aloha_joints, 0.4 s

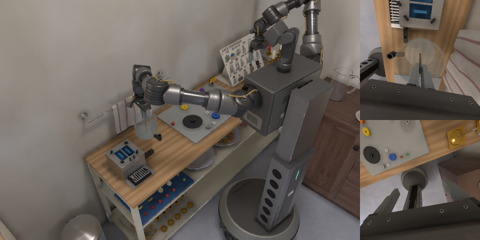R joints 149 29 -121 133 -55 38 -169, 373 -199 1177, 0 0 -100, 0 -100 0, 110. L joints 116 56 -125 83 -79 16 24, 518 527 1011, 0 -1 -100, 100 0 0, 8. Torso joints 758. Base. Camera -644 1080 2094, 62 -42 -66, -59 -81 -4
[2.028, 0.986, -2.184, 1.450, -1.378, 0.278, 0.415, 0.07, 2.603, 0.498, -2.116, 2.314, -0.967, 0.660, -2.942, 1.00, 0.758, 0.000, 0.000, 0.000]

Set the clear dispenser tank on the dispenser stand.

[2.087, 1.043, -2.285, 1.181, -1.431, 0.328, 0.036, 0.00, 2.603, 0.497, -2.116, 2.314, -0.967, 0.660, -2.941, 1.00, 0.758, 0.000, 0.000, 0.000]
